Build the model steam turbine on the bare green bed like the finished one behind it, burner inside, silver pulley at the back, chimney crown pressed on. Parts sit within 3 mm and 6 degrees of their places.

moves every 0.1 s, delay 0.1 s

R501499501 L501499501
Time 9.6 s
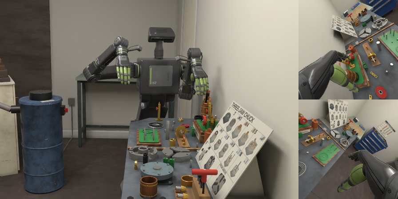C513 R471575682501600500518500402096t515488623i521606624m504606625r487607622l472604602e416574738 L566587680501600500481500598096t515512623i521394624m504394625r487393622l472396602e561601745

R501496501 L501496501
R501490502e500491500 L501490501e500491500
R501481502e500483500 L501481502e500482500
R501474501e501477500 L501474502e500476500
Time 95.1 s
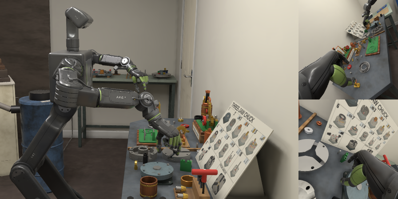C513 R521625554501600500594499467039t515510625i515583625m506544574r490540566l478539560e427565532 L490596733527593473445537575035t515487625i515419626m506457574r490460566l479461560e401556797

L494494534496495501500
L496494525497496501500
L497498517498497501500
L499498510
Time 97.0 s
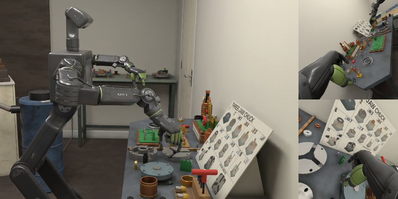C513 R524620553501600500594499467039t515510625i515583625m506544574r490540566l478539560e428564532 L488594747527591470438541567035t515487625i515419626m506457574r490460566l479461560e389558795

R537506492
R529508493500500499500
R516509496
R505508499500500499500
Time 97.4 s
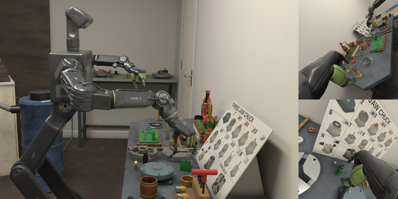C513 R538623550501600500594500467039t515510625i515583625m506544574r490540566l478539560e439569536 L488594747527591470438540567035t515487625i515419626m506457574r490460566l479461560e389558795

R499505500
hold
hold
hold
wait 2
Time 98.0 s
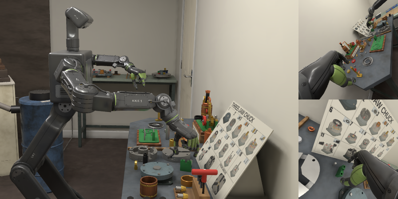C513 R538625550501600500594499467039t515510625i515583625m506544574r490540566l478539560e441570537 L488594747527591470438541567035t515487625i515419626m506457574r490460566l479461560e389558795

R500505500
R500512499
R500516499500499500500
R500514500e501501501
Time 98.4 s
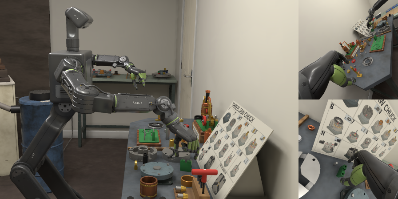C513 R539629550501600500594499467039t515510625i515583625m506544574r490540566l478539560e441571537 L488594747527591470438541567035t515487625i515419626m506457574r490460566l479461560e389558795

R499510500
R499506500
hold
hold
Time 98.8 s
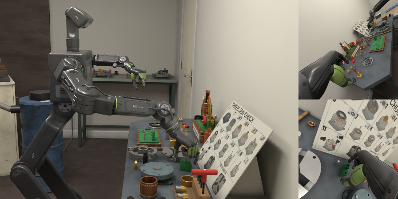C513 R539633550501600500595499468039t515510625i515583625m506544574r490540566l478539560e441572538 L488594747527591470438540567035t515487625i515419626m506457574r490460566l479461560e389558795

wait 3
Rt500504500i500495500
hold
Ri500495500
Rt500503500i500495500
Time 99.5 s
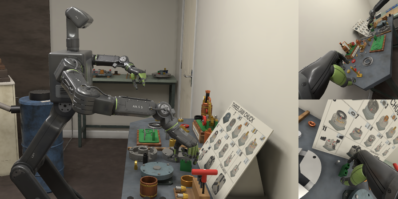C513 R539633550501600500595499468034t515512625i515580625m506544574r490540566l478539560e441572538 L488594747527591470438540567035t515487625i515419626m506457574r490460566l479461560e389558795

Rt500503500i500495500
Rt500503500i500495500
Rt500504500i500495500
Rt500505500i500495500
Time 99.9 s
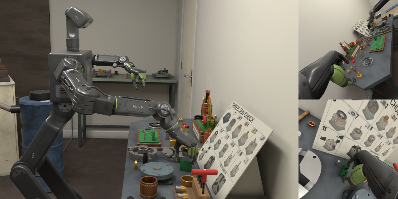C513 R539633550501600500595499468028t515516625i515574625m506544574r490540566l478539560e441572538 L488594747527591470438540567035t515487625i515419626m506457574r490460566l479461560e389558795

Rt500501500i500499500
Rt500505499i500495499m500500499r500500499l501500499
Rt500510498i501491498m500500497r500500497l501500497
Rt500511498i501490498
Rt500511498i501489498m500500497r500500497
Rt501511498m500500497r500500497l501500497
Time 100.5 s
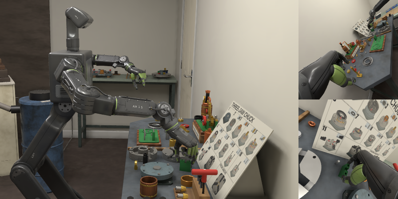C513 R539633550501600500595499468025t515518624i515572625m506544571r490540563l479539557e441572538 L488594747527591470438540567035t515487625i515419626m506457574r490460566l479461560e389558795

Rm500500497
Rm500500497r500500497
Rm500500497r500500497l500500498
R499493501
R498482502500498500500m500500497r500501498l500501498
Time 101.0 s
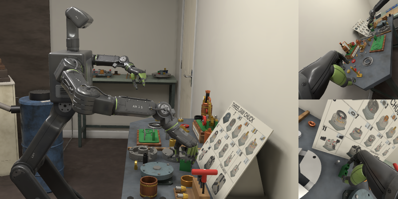C513 R539633550501600500595499468025t515518624i515572625m506544567r490540560l479539554e441572538 L488594747527591470438540567035t515487625i515419626m506457574r490460566l479461560e389558795

R493476512500492499500
R485477526500482500500
R480481539500474500500m500501498r499501499l500501499
R477484544500470500500
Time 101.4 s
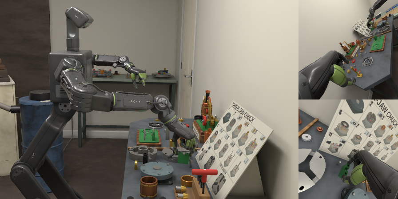C513 R536625556501600500598499481025t515518624i515572625m506544564r491540558l479540553e438569536 L488594747527591470438540567035t515487625i515419626m506457574r490460566l479461560e389558795

R476487546501469500500
R476488547501468500500r500501499l500501499
R476488547500468500500
R477488547500468500500
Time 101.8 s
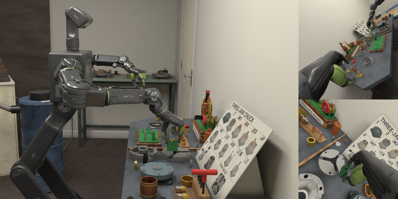C513 R526620575502600500597498525026t515518624i515572625m506545563r490541557l479541552e434566534 L488594747527591470438541567035t515487625i515419626m506457574r490460566l479461560e389558795

R477488546501468500500r500502499
R477488547501468500500
R476488547500468500500e513500504
R476488547500468501500
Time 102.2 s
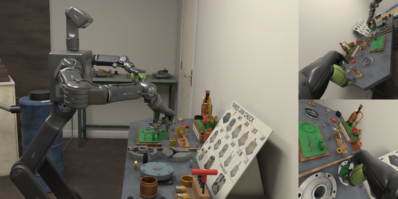C513 R515615594502600500575498566026t515518624i515572625m506545563r490543556l478541551e435567534 L488594747527591470438541567035t515487625i515419626m506457574r490460566l479461560e390558795

R476487546501469501500
R477488546501469500500
R478488544500470500500
R479489541500472500500
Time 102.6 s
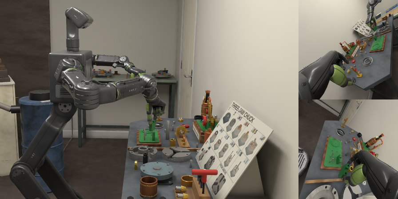C513 R505610615502600501537498593026t515518624i515572625m506545563r490543556l478541551e444568538 L488594747527591470438541567035t515487625i515419626m506457574r490460566l479461560e390558795

R483495533500477500500
R488506523500484501500
R493512512501491501500
R496512504
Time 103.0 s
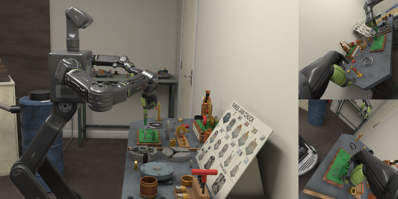C513 R498609629501600501503499600026t515518624i515572625m506545563r490543556l478541551e454571545 L488594748527591470438541567035t515487625i515419626m506457574r490460566l479461560e389558795

R499508499
hold
R499500499
hold
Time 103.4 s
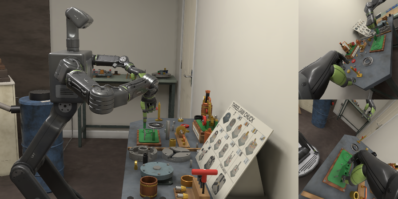C513 R497613630501600502500498600026t515518624i515572625m506545563r490543556l478541551e455573546 L488594747527591470438541567035t515487625i515419626m506457574r490460566l479461560e389558795

hold
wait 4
R499499498
hold
R499499499t500510499i502488498
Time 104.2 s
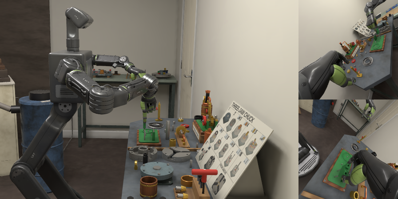C513 R497613630501600502500498600026t515518624i515572625m506545563r490543556l478541551e454573546 L488594747527591470438541567035t515487625i515419626m506457574r490460566l479461560e389558795

hold
hold
R500503499500499500500
R500506499500498500500
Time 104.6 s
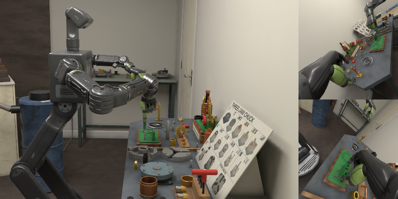C513 R497613630501600502500498600026t515517625i516571625m506545563r490543556l478541551e454573545 L488594747527591470438541567035t515487625i515419626m506457574r490460566l479461560e389558795

R499507499
R499505500
R499504499
hold
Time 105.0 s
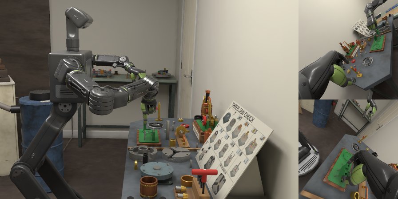C513 R497615630501600502499498600026t515517625i516571625m506545563r490543556l478541551e455574546 L488594747527591470438541567035t515487625i515419626m506457574r490460566l479461560e389558795

Rt501512498i500490498
hold
hold
R499500499
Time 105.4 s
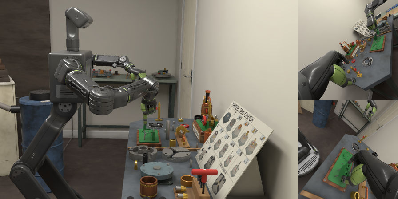C513 R497615630501600502498498600026t514517624i515571625m506545563r490543556l478541551e455574546 L488594747527591470438541567035t515487625i515419626m506457574r490460566l479461560e389558795

R499497499e501497500
R499496499e501494499
R499496499e500496499
hold
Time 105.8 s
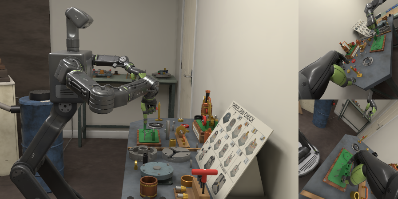C513 R497614630501600502498498600026t515517624i515571625m506545563r490543556l478541551e455573546 L488594747527591470438541567035t515487625i515419626m506457574r490460566l479461560e389558795

hold
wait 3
R499499500501500500500
R498499501501501500500
hold
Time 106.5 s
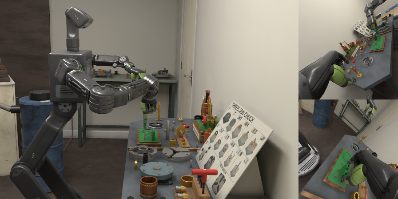C513 R497614630500600502499498600026t515517624i515571625m506545563r490543556l478541551e455573546 L488594747527591470438541567035t515487625i515419626m506457574r490460566l479461560e389558795

hold
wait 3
R500502499
R500504499
R499504500
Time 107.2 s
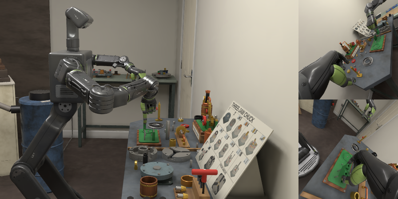C513 R497614630501600502499498600026t515517624i515571625m506545563r490543556l478541551e454573546 L488594747527591470438541567035t515487625i515419626m506457574r490460566l479461560e389558795

R499503500
hold
R499500499
hold
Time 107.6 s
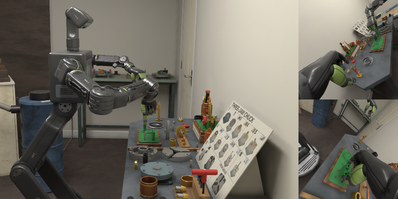C513 R497616630501600502499498600026t515517624i515571625m506545563r490543556l478541551e454574546 L488594747527591470438541567035t515487625i515419626m506457574r490460566l479461560e389558795

hold
hold
R499506499
R499514499
R499518499
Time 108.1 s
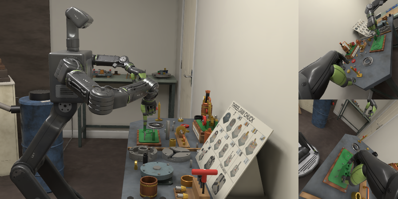C513 R497617630501600502499498600026t515517624i515571625m506545563r490543556l478541551e454574546 L488594747527591470438541567035t515487625i515419626m506457574r490460566l479461560e389558795

R499518499501499500500
R499517500
R499514500
R499510499
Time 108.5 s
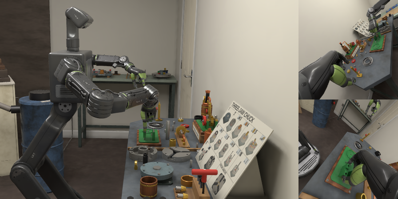C513 R497625630500600503498497600026t515517624i515571625m506545563r490543556l478541551e453578546 L488594747527591470438541567035t515487625i515419626m506457574r490460566l479461560e389558795

R499507499
hold
hold
hold
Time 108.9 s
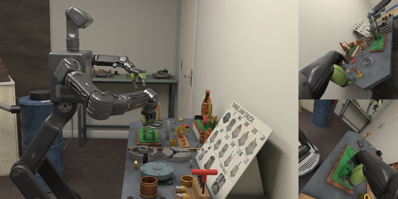C513 R497629630500600503499497600026t515517624i515571625m506545563r490543556l478541551e453579547 L488594747527591470438541567035t515487625i515419626m506457574r490460566l479461560e389558795

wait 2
Rt501506499i501495499
R499499499t500499500i500499500
Rt500498500i500502500
R499498500t500496500i500504500
R499492500t500494500i500509500m500499503r500499502l500499501
R499485500m500500506r500496504l501497503
R499483499t500499500m500500506r500499505l500498505
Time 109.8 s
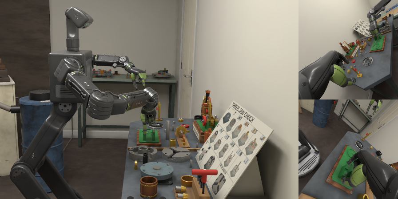C513 R497627631500600503498497600034t514512624i515578625m506544564r490543557l478541551e453579546 L488594747527591470438541567035t515487625i515419626m506457574r490460566l479461560e389558795

R499484499i500501500m500500506r500499503l500499503
R499488499m500499505r500501505l500500502
R499492499m500499504l500501503
R499495500m500500503
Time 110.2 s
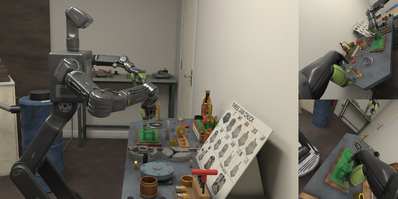C513 R497621630500600503498497600035t515512624i514581625m506544572r490541562l478539556e454577546 L488594747527591470438541567035t515487625i515419626m506457574r490460566l479461560e389558795

Rr500500502l500501503
hold
Rr500499501l501500501
Rr500499501
Rl501499500
hold
Rl500499501
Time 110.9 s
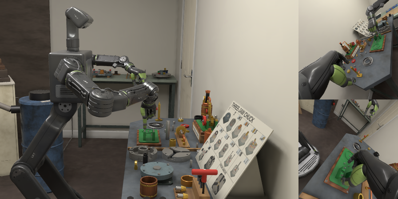C513 R497620631500600503499497600035t515512624i514581625m506544574r490540566l479539559e454576546 L488594747527591470438541567035t515487625i515419626m506457574r490460566l479461560e389558795

hold
Rt500498501i501504501m499500505
Rt500490501i504511501m499502521
Rt500482500i505520500m498522542
Rt501479498i506519498m500555544
Ri506512498m501554529
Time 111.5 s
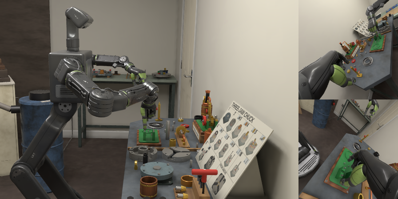C513 R497620631500600503499497600051t514503625i518592627m505546596r490540566l479539560e454576546 L488594747527591470438541567035t515487625i515419626m506457574r490460566l479461560e389558795

Ri504505498m502541509
Rt500497499m501518500
hold
hold
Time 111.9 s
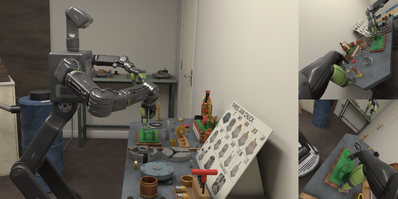C513 R497620631500600503498497600096t515489623i523602626m506603625r490540566l479539560e454576546 L488594747527591470438541567035t515487625i515419626m506457574r490460566l479461560e389558795

hold
hold
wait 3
R500488499t500510502i501497500m500493501
R504478501t500518502i501491500m500487501
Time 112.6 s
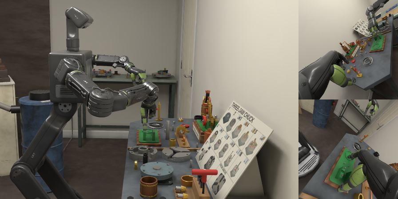C513 R497620630500600503499497600096t515488623i523601626m506606625r490540566l479539560e454576546 L488594747527591470438541567035t515487625i515419626m506457574r490460566l479461560e389558795

R518477508e518493511
R533482516t500512500m500489500e530494522
R543488520499500500500t500510500i500494499m500489500
R546493521t500513499i500490499m500489499
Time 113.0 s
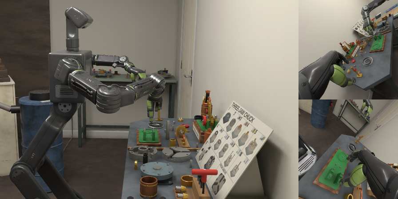C513 R507611635500600503499497600070t515507625i524592626m506591626r490540566l479539560e461574551 L488594747527591470438541567035t515487625i515419626m506457574r490460566l479461560e389558795

R547495522499500499500t500512500i500490500m500488500
R546494521t500510500i500489500m500488500
R546494521499500499500t500509500i500488500m500488500
R546495520t500509500i500488500m500488500
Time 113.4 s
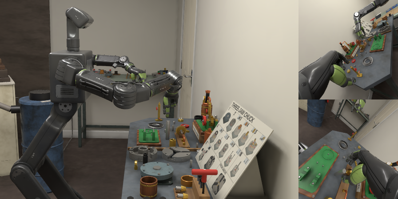C513 R527609645500600502498498600043t515520625i524579626m506576626r490540566l479539560e475573567 L488594748527591470438540567035t515487625i515419626m506457574r490460566l479461560e389558795

R543500519499500498500t500502500i500489500m500494500
R536507516t500503500i500495500m500495500
R521516509t500501500i500499500m500498500e509499527
R508522502t500506499i500498499m500496499r500500499l500500498
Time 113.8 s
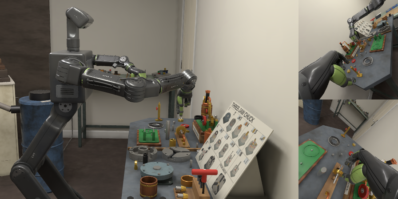C513 R544611654500600501498499600027t515525625i524567626m506567626r490540566l479539560e484570587 L488594748527591470438541567035t515487625i515419626m506457574r490460566l479461560e389558795

R501519498t500502499m500499499r499500500l500500499
R499512498t500505499i499495499m500497499r500500499l500500499
R499505499t500499500i500499500m500501500r500500501l500500501
hold
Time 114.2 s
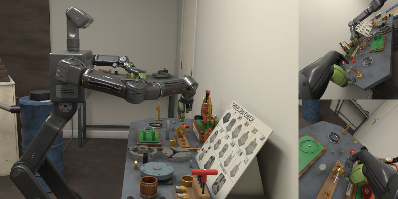C513 R545618654501600501498499600019t515530624i523564625m506564625r490540565l478539559e485573590 L488594747527591470438541567035t515487625i515419626m506457574r490460566l479461560e389558795

Rt500498501
R499499499i500501501
hold
hold
hold
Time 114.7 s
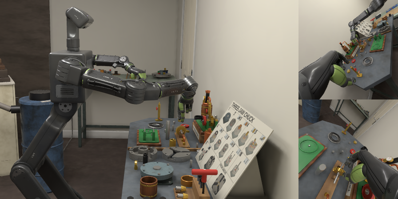C513 R545619654501600501498499600023t515528625i524566626m506565625r490540566l478539560e485573590 L488594748527591470438541567035t515487625i515419626m506457574r490460566l479461560e389558795

R499507499500502500500
R499514499500503501500
R498517499
R499514500500501500500
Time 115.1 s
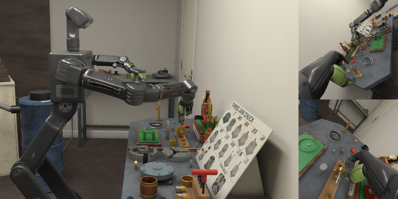C513 R545623654500600500501500600023t515528625i524566626m506565625r490540566l478539560e484575590 L488594748527591470438541567035t515487625i515419626m506457574r490460566l479461560e389558795

R499511500
R499507499
R499503499
hold
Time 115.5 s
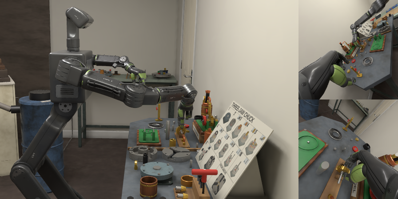C513 R545628654500600500502500600023t515528625i524566626m506565625r490540566l478539560e484577591 L488594748527591470438541567035t515487625i515419626m506457574r490460566l479461560e389558795

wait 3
R498499499t500506500i500494500m500496501
hold
Rt500506500i500493500m500495500
Rt500505500i500493500m500494500
